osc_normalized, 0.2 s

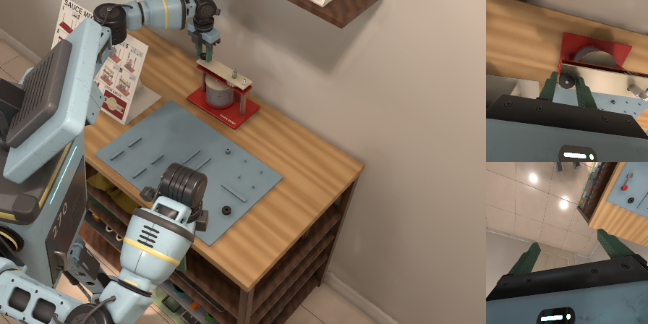R 418 -112 398, 0 1 -100, 0 100 1, 110. L 282 767 179, 1 0 -100, 83 -55 0, 36. Base. Camera 582 -729 1450, -6 63 -77, 99 15 5

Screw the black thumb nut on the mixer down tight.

[0.000, 0.000, 0.000, 0.000, 0.000, 0.000, -1.00, 0.000, 0.000, 0.000, 0.000, 0.000, 0.000, 0.71, 0.000, 0.000, 0.000]
